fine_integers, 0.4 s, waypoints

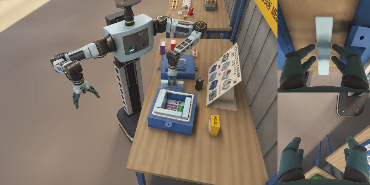R 306 -467 262, 0 0 -100, 0 100 0, 112, tips 19 -66 131, 19 66 131, -19 66 131, -19 -66 131. L 339 135 94, 0 0 -100, 73 -69 0, 42, tips 19 29 131, 19 -30 131, -19 -29 131, -19 30 131. Base. Camera 1110 -527 991, -64 32 -70, 52 85 -10
30638,-46705,26235,8,-31396,-39,11170,1857,-6586,13115,1857,6570,13121,-1857,6570,13121,-1857,-6570,13121,33943,13473,9351,28847,12410,-49,4197,1864,2861,13123,1857,-2956,13149,-1857,-2930,13126,-1857,2951,13144,0,0,0

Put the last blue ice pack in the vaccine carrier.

30630,-46710,26232,6,-31397,-37,11170,1857,-6583,13117,1857,6567,13123,-1857,6567,13123,-1857,-6567,13123,33938,13439,9117,28866,12422,-71,1598,1864,1980,13124,1857,-1923,13151,-1857,-2086,13129,-1857,1944,13146,16,-12,1
